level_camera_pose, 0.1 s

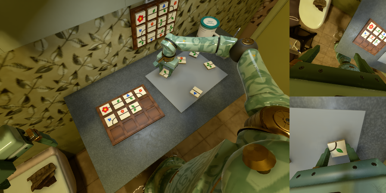R 116 654 524, 1 100 0, -80 0 60, 51. L -277 362 24, 0 100 0, 67 0 74, 110. Base. Camera 682, -1 88 48, 100 1 0
R529664381501600500420500560051 L431591256500600500567500574110 B500500500

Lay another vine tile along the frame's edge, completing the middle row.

R529661381500600501420500560048 L431590256
